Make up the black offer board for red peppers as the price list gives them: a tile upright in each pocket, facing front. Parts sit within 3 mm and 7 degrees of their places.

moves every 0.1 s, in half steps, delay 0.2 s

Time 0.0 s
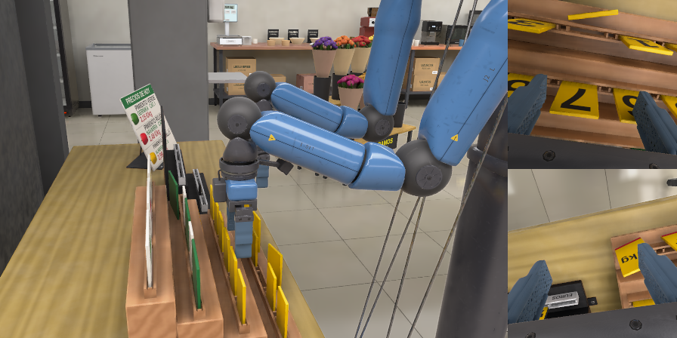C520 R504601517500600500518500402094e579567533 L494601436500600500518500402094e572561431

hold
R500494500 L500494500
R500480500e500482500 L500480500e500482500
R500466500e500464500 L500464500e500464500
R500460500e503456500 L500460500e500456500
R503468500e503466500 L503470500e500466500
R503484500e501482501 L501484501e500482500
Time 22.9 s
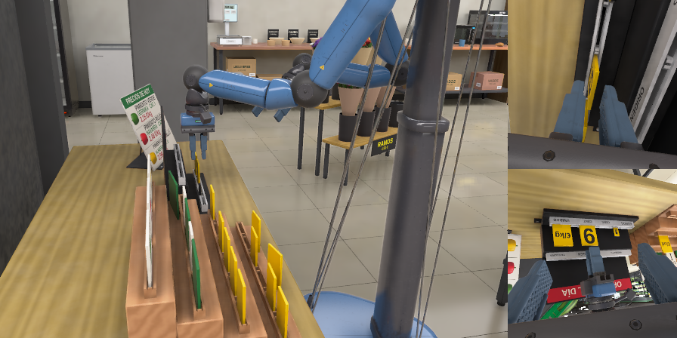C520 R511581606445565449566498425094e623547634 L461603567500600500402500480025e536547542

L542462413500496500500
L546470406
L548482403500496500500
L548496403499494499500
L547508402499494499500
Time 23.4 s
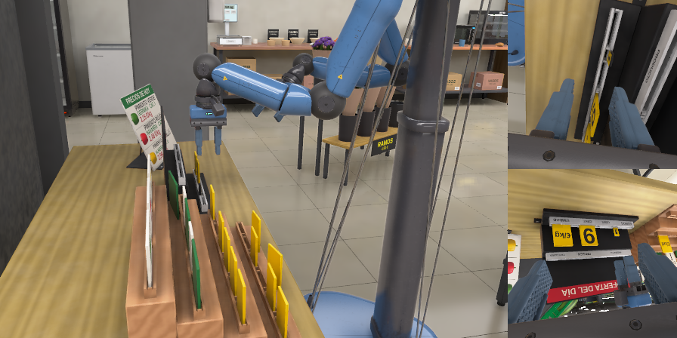C520 R511581606445565449566498425094e623547634 L471594545499600500402500478040e547553534

L547518402
L547524405500496500500
L547526405500494500500
L547524405
L546518403499496499500
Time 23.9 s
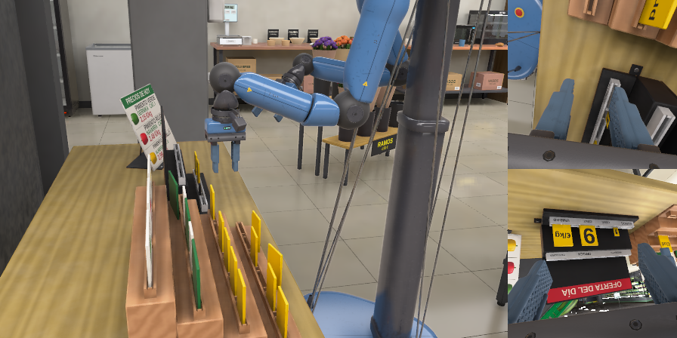C520 R510581606445565449566498425094e623547634 L484597519500600500404500474040e561557526

L547514402499494499500
L546512403
L546510406
L536510422
L527510444
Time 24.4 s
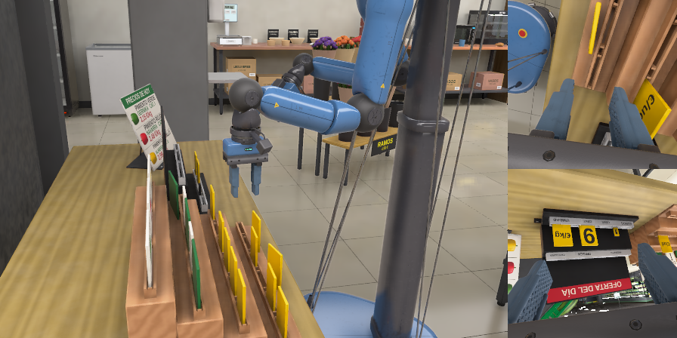C520 R511581606445565449566498425094e623547634 L497602492500600501405500470040e569558524

L516506465
L508504483
hold
hold
hold
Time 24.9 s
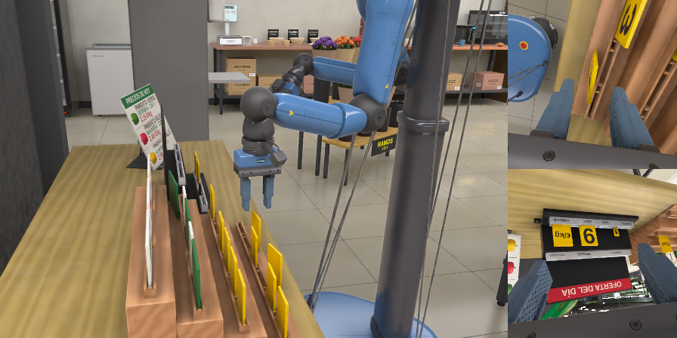C520 R511581606445566449566498425094e623547634 L503604481500600500405500470040e570558522

L500510500499498501500
L500524500499498501484
L500534500
L500536500
L500528500
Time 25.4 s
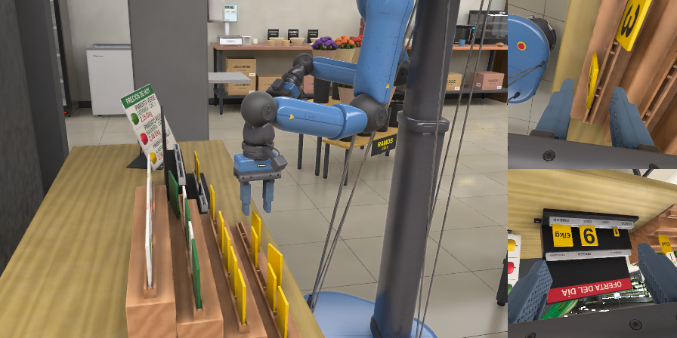C520 R511581606445565449566498425094e623547634 L503607481500600499405499469040e570558523

L500518500
L500510500
hold
hold
L500498500500500500476
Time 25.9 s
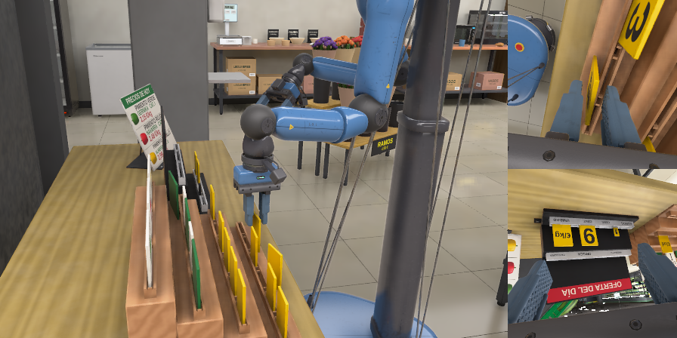C520 R511581606445566449566498425094e623547634 L503613481500600500405500469024e571558523

hold
hold
hold
hold
hold
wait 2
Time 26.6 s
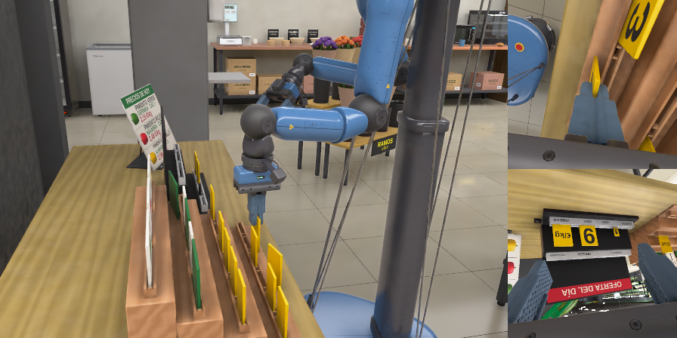C520 R511581606445566449566498425094e623547634 L503613481500600500405500469004e571558523

L500482500
L500466500
L500460503
L499460507
L491458522
L481456542
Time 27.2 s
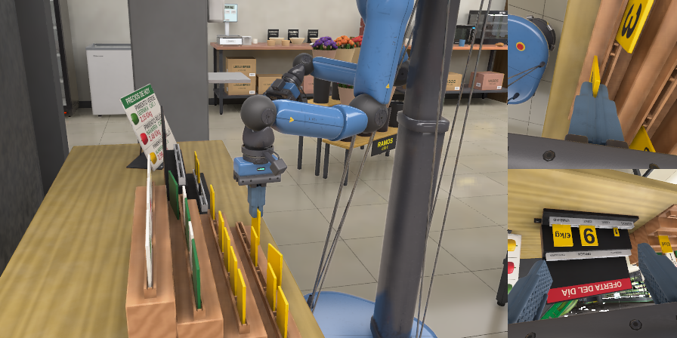C520 R511581606445566449566498425094e623547634 L503607481500600499405499469004e570558523

L469458566500502500500
L461462584500504500500
L456476592501506499500
L454490597503506500500
L456504598501504501500
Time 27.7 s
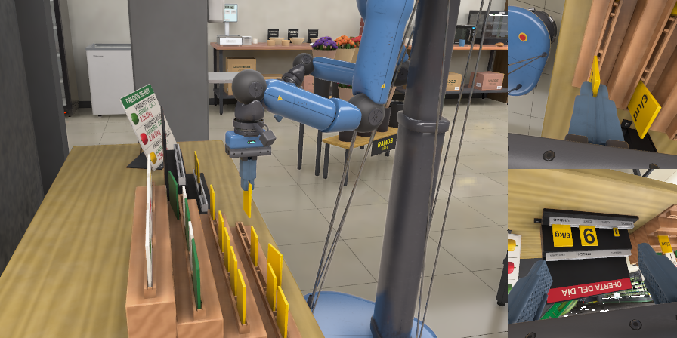C520 R511581606445566449566498425094e623547634 L496596495500600499404499471004e568558524

L457512599501504501500
L457516599503506500500
L459518601503506500500
L457520599500504500500
L454520597500504500500
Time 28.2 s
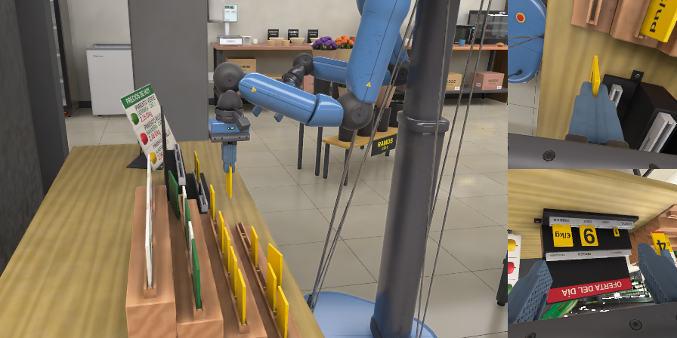C520 R511581606445566449566498425094e623547634 L484597522500600499403500476004e562557527

L446520591501504501500
L440520583
L446514562501502501500
L455510540
L470506521
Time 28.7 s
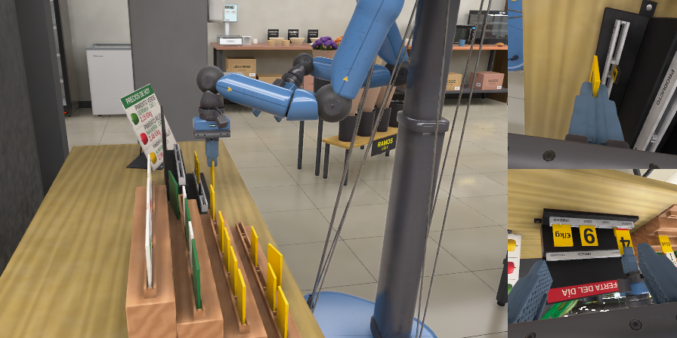C520 R511581606445566449566498425094e623547635 L471602547500600499402500479004e549554533

L485502511
L494500503
hold
hold
L500500500
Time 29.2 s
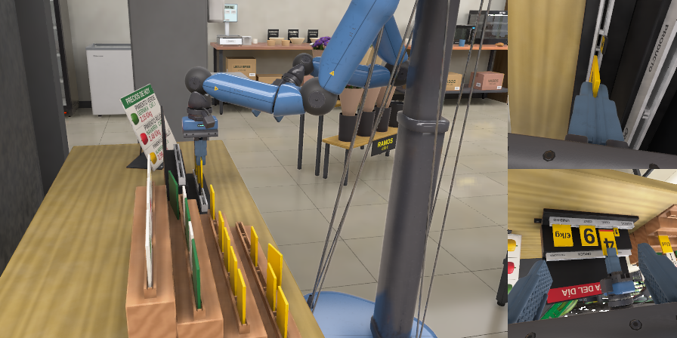C520 R511581606445566449566498425094e623547634 L464604553500600500402500480004e542551536

hold
L499504499
L497508497499500499500
L497510497
L499512499
L499518499
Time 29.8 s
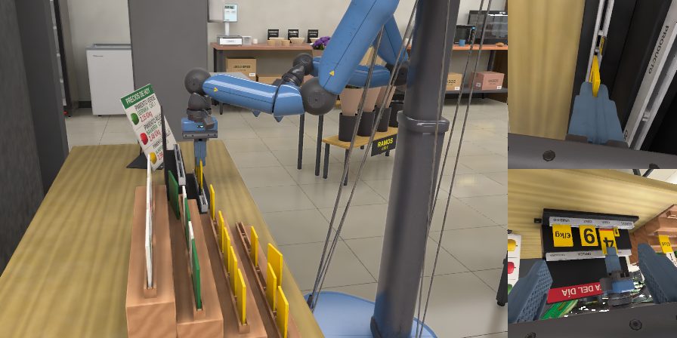C520 R511581606445565449566498425094e623547634 L464605553500600499402500480004e541550536

L499526499
L500526500
L500522500
hold
L500502500
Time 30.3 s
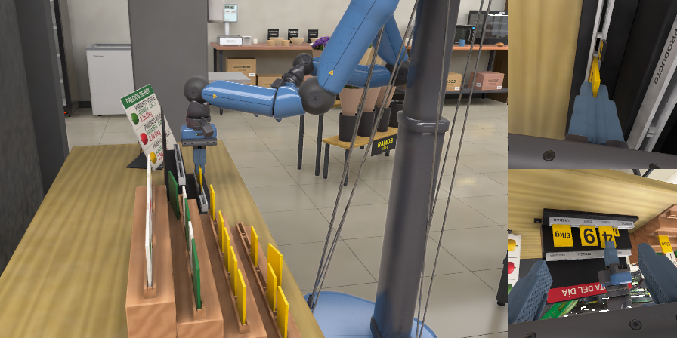C520 R511581606445566449566498425094e623547634 L463610553500600499402500480004e541550536

hold
hold
L500502500500500500510
L500502500500500500506
hold
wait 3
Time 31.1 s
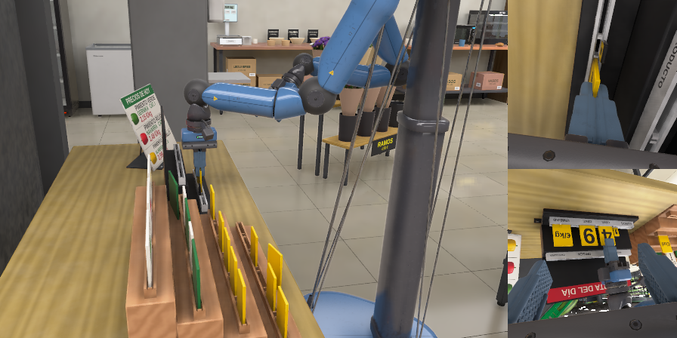C520 R511581606445565449566498425094e623547634 L463612553500600499402500480008e541550536

hold
hold
hold
hold
L500482500500500500516
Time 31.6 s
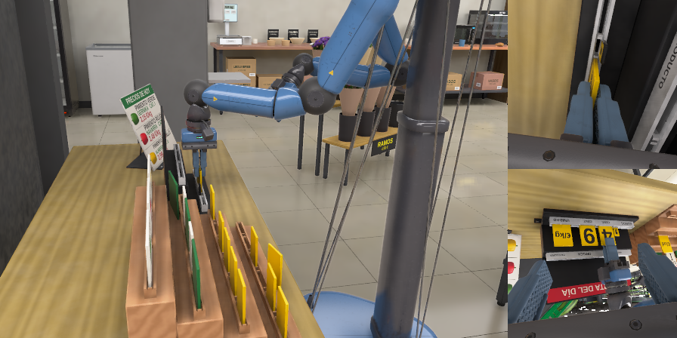C520 R511581606445566449566498425094e623547634 L463612553500600499402500480009e541550536

L501464499
L501462499
L504468493
L516466474
L526464454499500499516
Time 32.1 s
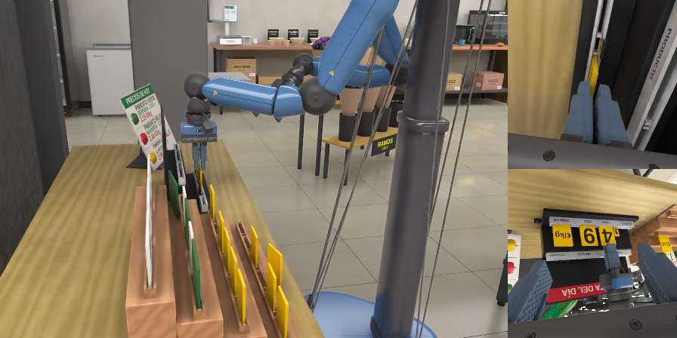C520 R510581606445566449566498425094e623547634 L463606552500600499402500480010e541550536

L538462432500498500500
L546460417500494500500
L549466409500492500500
L547472407500492500500
L544484405499492501500
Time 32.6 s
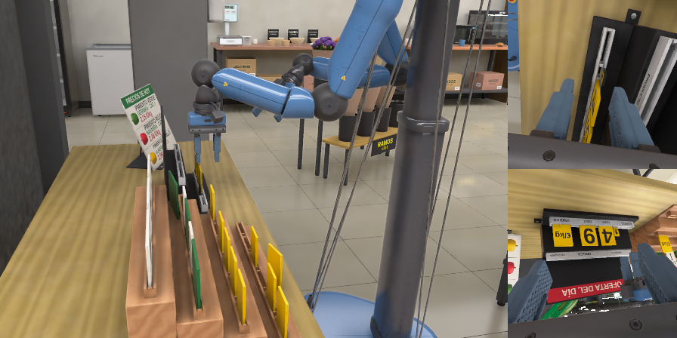C520 R510581606445565449566498425094e623547634 L471596538500600499402500478040e549554531

L544494402499492501500
L543504401500490500500
L541510399500490497500
L540516401500492497500
L540522401500492497500
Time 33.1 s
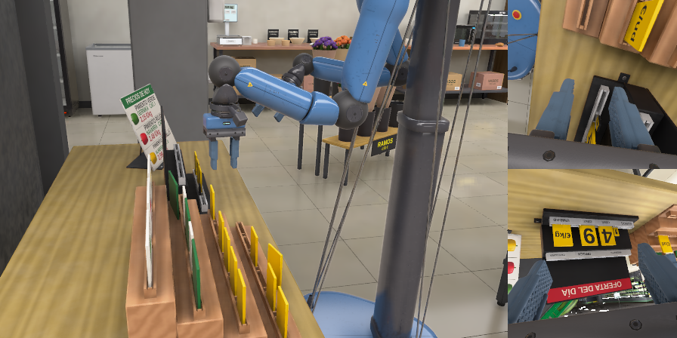C520 R511581606445565449566498425094e623547634 L484593512499600500405499470040e560557525

L537526401499490499500
L537524401497490500500
L540520401499492499500
L540516401500492500500
L541510399499490501500
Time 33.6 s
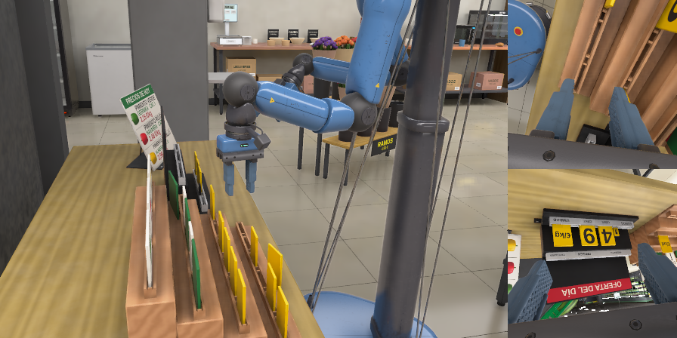C520 R511581606445565449566498425094e623547634 L494598485500600500408500462040e564557520

L541508399499492501500
L541510399499496499500
L538512402499498499500
L531512419
L522510441
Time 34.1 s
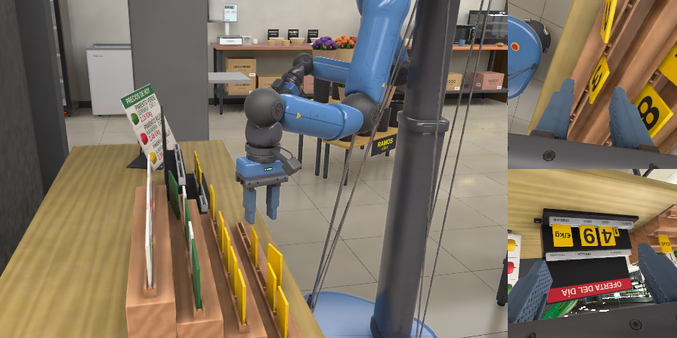C520 R511581606445565449566498425094e623547634 L506601457500600500410500456040e562556512

L511506464
L506504481
hold
L501500499
hold
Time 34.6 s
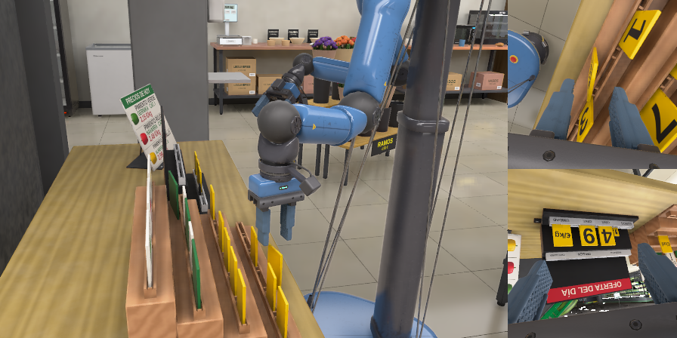C520 R511581606445566449566498425094e623547634 L511604443500600500410500455040e561554505

hold
L500510500500498500500
L500524500500498500484
L501534499
L503536500
